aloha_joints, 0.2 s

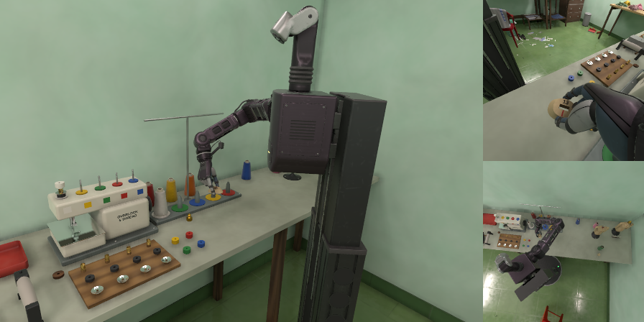R joints 64 74 -94 104 110 -66 -44, 306 -272 146, -50 -12 -86, 24 93 -27, 13, tips 13 35 103, 18 85 105, 6 37 52, -8 36 47, -18 35 43. Torso joints 762. Base. Camera 188 868 625, 2 -95 -30, -100 -3 5
[1.115, 1.286, -1.632, 1.816, 1.923, -1.147, -0.770, 0.16, 0.013, 0.035, 0.103, 0.018, 0.085, 0.105, 0.006, 0.037, 0.052, -0.008, 0.036, 0.047, -0.018, 0.035, 0.043, 0.762, 0.000, 0.000, 0.000]

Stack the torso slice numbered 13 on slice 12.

[1.113, 1.301, -1.633, 1.829, 1.922, -1.141, -0.775, 0.00, 0.014, 0.042, 0.101, 0.018, 0.079, 0.106, 0.005, 0.037, 0.052, -0.008, 0.037, 0.047, -0.018, 0.034, 0.044, 0.762, -0.018, -0.006, -0.031]
